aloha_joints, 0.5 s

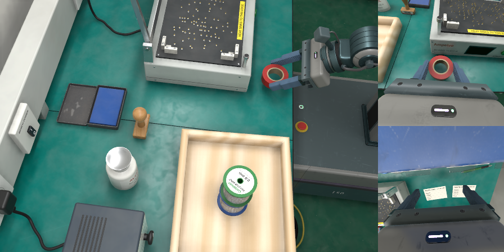R joints 48 0 67 0 -115 0, 724 -240 180, 0 0 -100, 0 -100 0, 110. L joints -31 2 128 3 -45 0, 398 243 49, 78 -3 -62, -3 -100 0, 59. Torso joints 777. Camera 550 844 808, 4 -49 -87, -99 -13 3
[-0.549, 0.043, 2.235, 0.044, -0.781, -0.006, 0.54, 0.834, 0.000, 1.173, -0.001, -2.007, 0.000, 1.00, 0.777]

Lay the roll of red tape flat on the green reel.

[-0.476, 0.447, 2.348, -0.078, -1.075, 0.637, 0.45, 0.834, 0.000, 1.172, -0.001, -2.006, 0.000, 1.00, 0.777]
